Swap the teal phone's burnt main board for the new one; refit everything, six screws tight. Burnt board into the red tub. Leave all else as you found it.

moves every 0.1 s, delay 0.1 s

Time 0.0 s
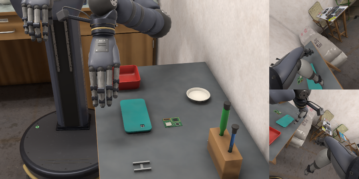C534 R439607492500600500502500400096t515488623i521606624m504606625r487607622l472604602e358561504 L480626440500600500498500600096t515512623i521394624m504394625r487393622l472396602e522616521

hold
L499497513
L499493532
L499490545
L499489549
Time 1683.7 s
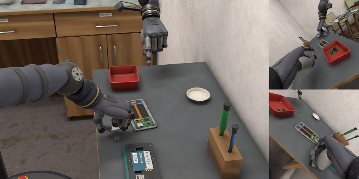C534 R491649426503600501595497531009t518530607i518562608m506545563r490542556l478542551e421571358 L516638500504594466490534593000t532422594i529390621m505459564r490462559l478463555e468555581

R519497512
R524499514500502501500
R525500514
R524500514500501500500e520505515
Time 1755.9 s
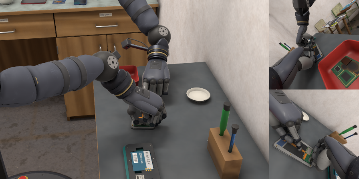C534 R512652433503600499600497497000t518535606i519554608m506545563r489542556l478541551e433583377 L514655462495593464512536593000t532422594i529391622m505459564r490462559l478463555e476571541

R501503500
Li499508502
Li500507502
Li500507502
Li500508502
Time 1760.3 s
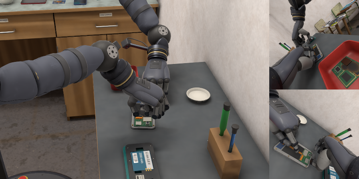C534 R512645433503600500600497497003t517534607i518561607m506544574r490540566l479539559e434581374 L514655461496594465512535593000t532422594i529392622m505459564r490462559l478463555e476570542

L500498502i499506502
Li499506501
Li500502500
Li500500499
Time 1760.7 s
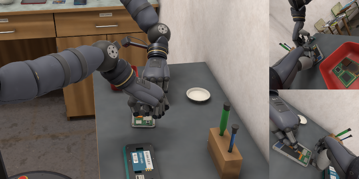C534 R512645433503600499600497497003t517534607i518561607m506544574r490540566l478539559e434581374 L514654462496594466512534593000t532422594i528396624m505459564r490462559l478463555e477570543

Li500501500
R499498490500499501500t500491500i499509500 L503495501500502500500i499500500
R497496473500497501500t499484502i498517500 L506485504500504500500i500499500
R496495460500496501500t497480508i497524511 L512479510500505500500i500495499
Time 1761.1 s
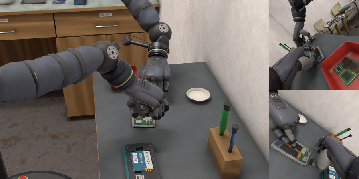C534 R512644431502600500600498499009t517530607i518565608m506544574r490540566l478539559e433580373 L515652463495594466514534593000t532422594i528396623m505459564r490462559l478463555e477569543

R494495456501496501500t498479515i498524518 L516480518500504500500i501495498
R494494456501495501500t499480515 L520483525500503500500
R495494457500495501500t502484510i500508507e489472470 L523486531i501498499
R496493458500495501500t500492503i500503501e491471473 L524488534
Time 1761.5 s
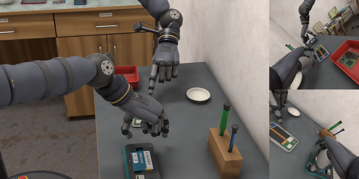C534 R509642412501600500600499505049t515504623i515593625m506544574r490540566l478539559e428571360 L522644471494594466519534592000t532422594i528391621m505459564r490462559l478463555e480564546

R495494458500496501500t499497501e490471476 L524488534
R496495466500497500500 L524488533
R498498483 L524488533
R499500496 L518491525
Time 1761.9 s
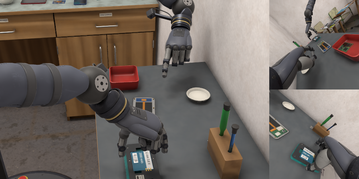C534 R507640396501600500599499511056t515498625i515595625m506544574r490540566l478539559e423559350 L534638487494594466519534592000t532422594i529390621m505459564r490462559l478463555e483560546

L508496513
L502500503
hold
hold
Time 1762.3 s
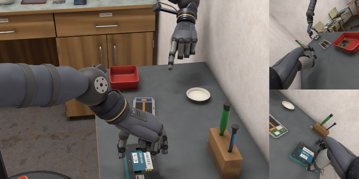C534 R507640396500600500599500511056t515498625i515595625m506544574r490540566l478539559e423559350 L536638491493594466519534592000t532422594i529390621m505459564r490462559l478463555e484559544

hold
hold
hold
R500500501
hold
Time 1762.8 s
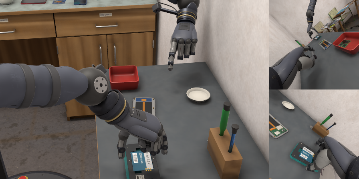C534 R507640396500600500599500511056t515498625i515595625m506544574r490540566l478539559e423559350 L536638490493594466519534592000t532422594i529390621m505459564r490462559l478463555e484560544

hold
R499500500
hold
hold
Rt500499500i501502500m499500504
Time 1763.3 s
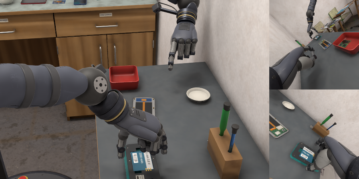C534 R507640396500600500599500511056t515498625i515595625m506544574r490540566l478539559e423559350 L536638490493594466519534592000t532422594i529390621m505459564r490462559l478463555e484560544

Rt500495499i504505500m499505522
Rt500492499i507508499m498524542
Rt500491498i507508499m499548544
Ri505506499m498555529
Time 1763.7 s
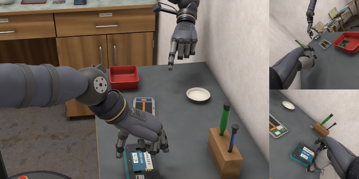C534 R507640396500600500599500511077t515491624i521603625m504564615r490540566l478539559e423559350 L536638490493594466519534592000t532422594i529390621m505459564r490462559l478463555e484560544

Rm503542510
Rm502521501
hold
R500501500t500508502i500497501m501497500
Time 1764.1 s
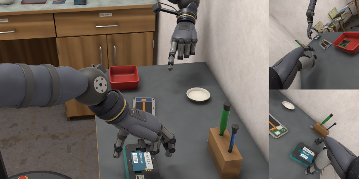C534 R507640396500600500599500511096t515488623i523606624m506605625r490540566l478539559e423559350 L536638490493594466519534592000t532422594i529390621m505459564r490462559l478463555e484560544

R500507500t500510502i500489501m500490500
R500513500t501512502i500497501m500497500
R500511501t500503500i500499500m500499500
Rt500502500i500499500m500499500
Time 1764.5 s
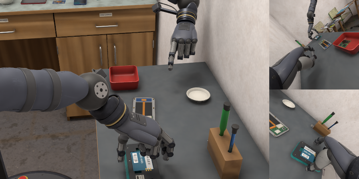C534 R507644396500600500599500511086t515499625i523601625m506600625r490540566l478539559e423561351 L536638490493594466519534592000t532422594i529390621m505459564r490462559l478463555e484560544

Rt500512501i500491501m500491500r500501498l500500499
Rt500499500i500496500m500495500r500500501l501500500
Rt500503500m500498500r500500501
Rt500493499i500501499
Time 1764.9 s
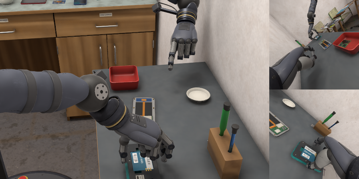C534 R507644396500600500599500511076t515503625i523595626m506594625r490540565l479539559e423561351 L536638490493594466519534592000t532422594i529390621m505459564r490462559l478463555e484560544

R499502500
R498506499
R497509499
R498508500
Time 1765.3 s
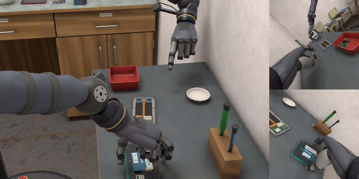C534 R506646396500600500599500511082t515499624i523595625m506595625r490540566l479539559e423562352 L536638490493594466519534592000t532422594i529390621m505459564r490462559l478463555e484560544

R499506500
hold
hold
hold
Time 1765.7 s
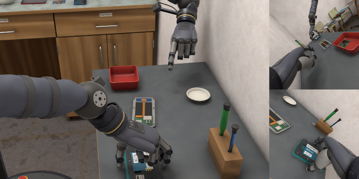C534 R506648396500600500599500511082t515498624i523595625m506595625r490540566l479539559e423563352 L536638490493594466519534592000t532422594i529390621m505459564r490462559l478463555e484560544

Rt500507500i500492500m500493500
Rt500512500i500487500m500488500
Rt500512500m500488500
Rt500503500i500498500m500499500r500500499
Rt501507500i500498500m500499499r500500498l500500499
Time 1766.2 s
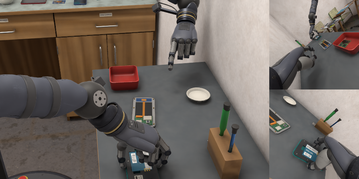C534 R506648396500600500599500511065t515506624i523586625m506586626r490540566l479539559e423563352 L536638490493594466519534592000t532422594i529390621m505459564r490462559l478463555e484560544

Rt501512500i500496500m500497499r500500497l500500497
Rr500500497
Rt500512500i500493500m500493500r500500497
Rr500500497l501501498
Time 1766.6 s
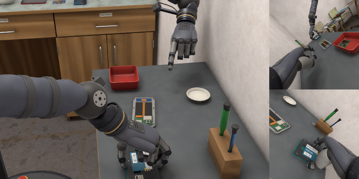C534 R506648396500600500599500511064t515508625i524586625m506587625r490540563l479539556e423563352 L536638490493594466519534592000t532422594i529390621m505459564r490462559l478463555e484560544

Rr500500497l501501498
Rm500494499r500500497l501501498
Rr500500497l500500498
hold
Rr500501498l500500498
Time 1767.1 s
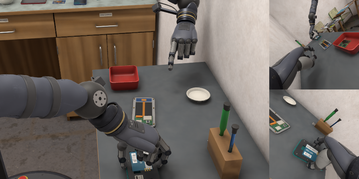C534 R506648396500600500599500511064t515507625i524586625m506586625r490540558l479540553e423563352 L536638490493594466519534592000t532422594i529390621m505459564r490462559l478463555e484560544

hold
hold
Rr499501499l500501499
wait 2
R500499500r500501499l500501499
R500498500
R500497500
R500496500
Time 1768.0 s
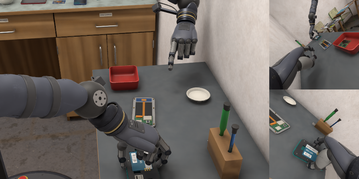C534 R506647396500600500599500511064t515507625i524586625m506586625r490542556l478542551e423562352 L536638490493594466519534592000t532422594i529390621m505459564r490462559l478463555e484560544

R500495500
R500495500
hold
hold
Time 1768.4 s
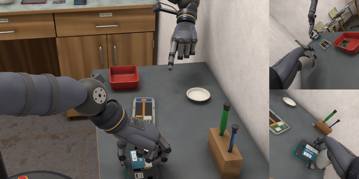C534 R506645396500600500599500511064t515507625i524586625m506586625r490542556l478542551e423562352 L536638490493594466519534592000t532422594i529390621m505459564r490462559l478463555e484560544

hold
R500499502
R500498504
R500498507
R500498510
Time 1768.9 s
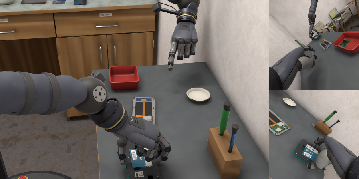C534 R506645397500600500599500511064t515507625i524586625m506586625r490542556l478542551e423562352 L536638490493594466519534592000t532422594i529390621m505459564r490462559l478463555e484560544

R500499514500501501500
R501499517500502501500
R501499519500502500500
R501499522500502500500
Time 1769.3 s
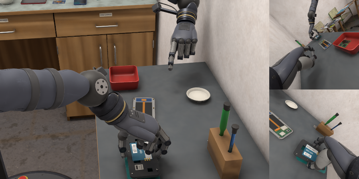C534 R507645402500600500600500509064t515507625i524586625m506586625r490542556l478542551e424564354 L536638490493594466519534592000t532422594i529390621m505459564r490462559l478463555e484560544

R501499524500502500500
R501499526500502500500
R501499528500503500500t502512500i499493500r500501499
R501500530500503500500e509513516
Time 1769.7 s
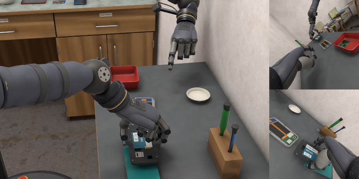C534 R507644414500600500600500506064t515507625i524586625m506586625r490542556l478542551e427572361 L536638490493594466519534592000t532422594i529390621m505459564r490462559l478463555e484560544

R501500530501502500500
R501500530501502500500
R501500530500503500500
R501500529500503500500t500512499m500495500
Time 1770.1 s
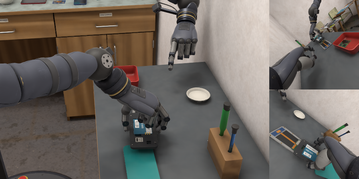C534 R508644425499600501600500503064t516507625i523585625m506586625r490543556l478542551e430576366 L536638490493594466519534592000t532422594i529390621m505459564r490462559l478463555e484559544

R501500528500502500500
R501500527500502500500
R501501525500502500500
R501501523500502500500
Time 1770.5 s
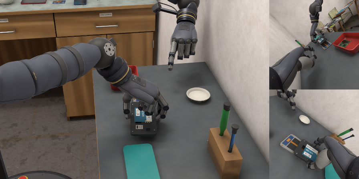C534 R509645439499600501600501498064t516507624i523586625m506586626r490543556l478542551e434583378 L536638490493594466519534592000t532422594i529390621m505459564r490462559l478463555e484559544

R500501520500502500500e507506516
R500501518e507505513
R501501515501501500500
R501501511
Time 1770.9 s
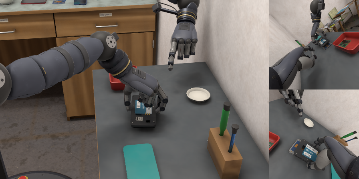C534 R509645446499600501600501496064t516507624i523586625m506586626r490543556l478542551e436585382 L536638490493594466519534592000t532422594i529390621m505459564r490462559l478463555e484560544

R500501508500501500500t499512500
R500501504
R500500502
hold
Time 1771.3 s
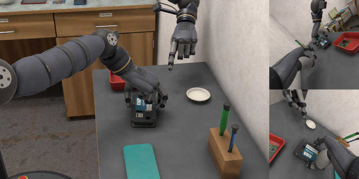C534 R509646450499600501600501495064t515507624i523585625m506586626r490543556l478542551e437586386 L536638490493594466519534592000t532422594i529390621m505459564r490462559l478463555e484560544

hold
hold
hold
R500500500
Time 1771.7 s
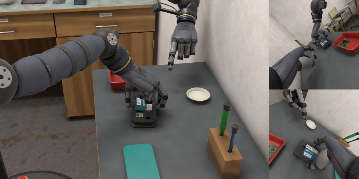C534 R510646450499600502600501495064t514507625i523585625m506586626r490543556l478542551e437586386 L536638490493594466519534592000t532422594i529390621m505459564r490462559l478463555e484560544

R499501500
R499502500500501500500
R499503500
R500503500500501499500
R500503500
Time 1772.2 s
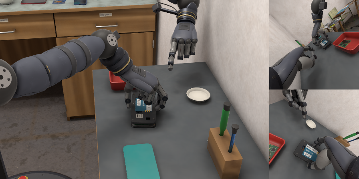C534 R509647450499600502600501494064t514507625i523585625m506586626r490543556l478542551e436587386 L536638490493594466519534592000t532422594i529390621m505459564r490462559l478463555e484560544

hold
R500501500
Rt502512499i500494500
hold
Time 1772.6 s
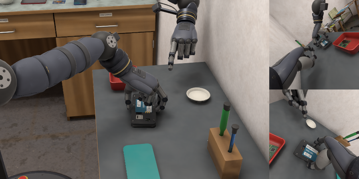C534 R509648450500600502600500494064t514507625i523585625m506586626r490543556l478542551e436587387 L536638490493594466519534592000t532422594i529390621m505459564r490462559l478463555e484560544

hold
hold
R499500499499500499500
hold
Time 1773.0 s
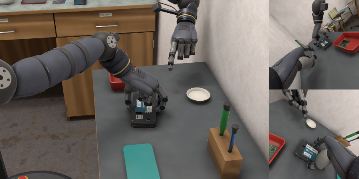C534 R509648450500600502600500494064t516507624i524586625m506586626r490543556l478542551e436587387 L536638490493594466519534592000t532422594i529390621m505459564r490462559l478463555e484560544

hold
hold
R500501500
hold
hold
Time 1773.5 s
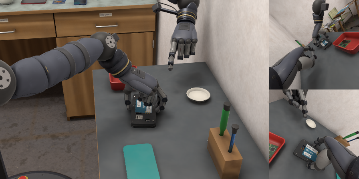C534 R509648450501600501600499494064t516507624i524586625m506586626r490543556l478542551e436587387 L536638490493594466519534592000t532422594i529390621m505459564r490462559l478463555e484560544

hold
R500500500499499500500
R500500499499498500500
hold
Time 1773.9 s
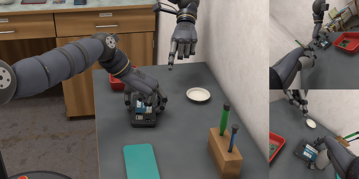C534 R509648450501600500600499495064t516507624i524586625m506586626r490543556l478542551e436587387 L536638490493594466519534592000t532422594i529390621m505459564r490462559l478463555e484560544

R500500500
Rt499512500
R500500500
hold
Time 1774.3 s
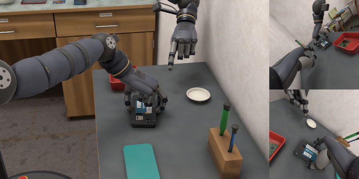C534 R509648450501600500600499495064t515507624i524586625m506586626r490543556l478542551e436587387 L536638490493594466519534592000t532422594i529390621m505459564r490462559l478463555e484560544

hold
hold
R499500500
R498500499501499500500
R497500498501498500500
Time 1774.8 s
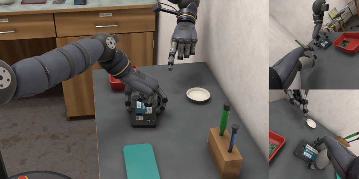C534 R509648450501600500600499495064t515507624i524586625m507586626r490543556l478542551e436587386 L536638490493594466519534592000t532422594i529390621m505459564r490462559l478463555e484560544

R497500497500498500500t502512500
R497500497500498500500
R497500497501498500500
R497500498501498500500
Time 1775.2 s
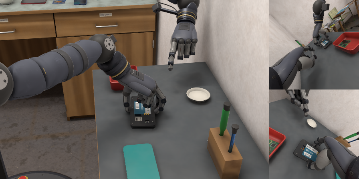C534 R508648448501600501600499499064t515507625i524586625m507586626r490543556l478542551e435586384 L536638490493594466519534592000t532422594i529390621m505459564r490462559l478463555e484560544

R498500499
hold
hold
R499500499500499500500
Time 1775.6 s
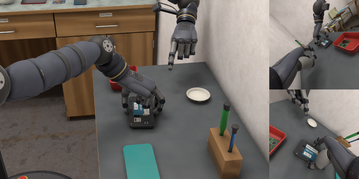C534 R507648448501600501600499500064t516507625i524586625m507586626r490543556l478542551e434586383 L536638490493594466519534592000t532422594i529390621m505459564r490462559l478463555e484560544

R498500498
R497500497500498500500
R497500496500497500500
R496500495500496500500
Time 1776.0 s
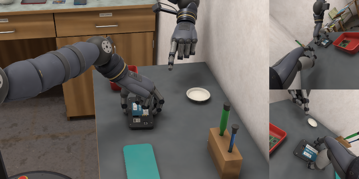C534 R507648447501600501600499502064t516507625i524586625m507586626r490543556l478542551e434586382 L536638490493594466519534592000t532422594i529390621m505459564r490462559l478463555e484560544

R495500495500496500500t499512499
R494500495500496500500
R495500494500496500500
R496500495500496500500
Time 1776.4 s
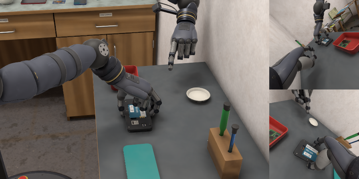C534 R504648445501600501600499508064t515507624i524586625m507586626r490543556l478542551e432584379 L536638490493594466519534592000t532422594i529390621m505459564r490462559l478463555e484560544

R496500495500497500500
R497500497500498500500
R498500499
R499500499500499500500
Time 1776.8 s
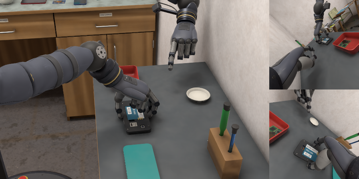C534 R503648444501600501599499512063t515507624i524586625m507586626r490543556l478542551e431583376 L536638490493594466519534592000t532422594i529390621m505459564r490462559l478463555e484560544

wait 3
Rt501506500i499497500m500497500
Rt499500500i500500501m500499500
Rt500499500i500502500m500502500
Rt500497500i500503500m500503500
Rt500496500i500504500m500504500
Rt500493500i500507500m500507500r500499502l500499501
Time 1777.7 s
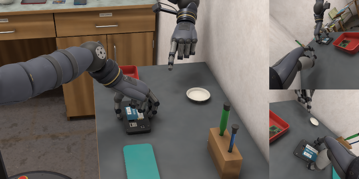C534 R503649443501600501599499513070t515504624i524589626m507589626r490543556l478542551e431582375 L536638490493594466519534592000t532422594i529390621m505459564r490462559l478463555e484560544

Rr500498506l501497503
Rt500497500r500499504l500499504
Rr500497504l500499503
Rr500499505l500499506
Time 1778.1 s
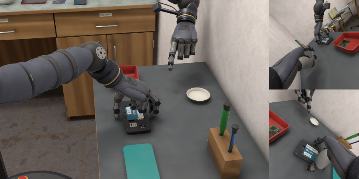C534 R503649443501600501599499513080t515499624i524594626m507595626r490541560l478540554e431582375 L536638490493594466519534592000t532422594i529390621m505459564r490462559l478463555e484560544

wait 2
Rr500500502
hold
Rr500500501
hold
